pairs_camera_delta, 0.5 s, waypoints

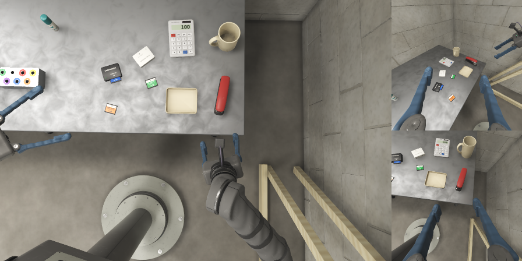R 73 40 875, 2 -46 89, 96 -25 -15, 86. L -372 -43 745, 75 -46 48, 49 87 7, 124. Camera 1102, 0 -8 -100

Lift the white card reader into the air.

R: position x=-130 y=-163 z=+62 rotation rx=+1.4 ry=-7.4 rz=-11.8 | L: position x=+0 y=+0 z=+0 rotation rx=+0.0 ry=+0.1 rz=+0.1
